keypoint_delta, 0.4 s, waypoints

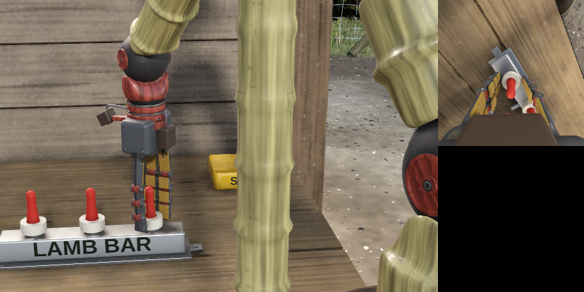R -120 528 1168, 0 100 0, -39 0 -92, 53. Camera 604, 0 33 95, 100 0 0

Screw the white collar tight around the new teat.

R499479500510500526489500476
